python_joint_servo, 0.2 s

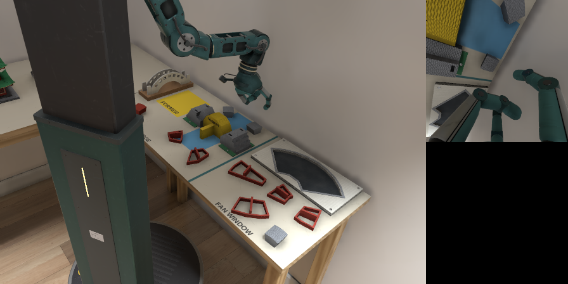R joints 42 18 69 -3 -103 -9, 401 -288 120, 34 -23 -91, 76 -50 41, 60, tips 0 30 107, 37 21 153, -37 21 153. Torso joints 842. Base. Camera -688 -501 759, 76 25 -60, 35 -93 6
arm.servo_j([0.742, 0.322, 1.212, -0.045, -1.806, -0.163])
arm.gripper.move(0.060)
arm.move_thumb(0.000, 0.030, 0.107)
arm.move_index(0.037, 0.021, 0.153)
arm.move_middle(-0.037, 0.021, 0.153)
torso.move(0.842)
base.move(0.000, 0.000, 0.000)

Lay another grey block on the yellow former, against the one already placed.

arm.servo_j([0.741, 0.322, 1.213, -0.045, -1.805, -0.160])
arm.move_thumb(0.000, 0.030, 0.106)
torso.move(0.840)
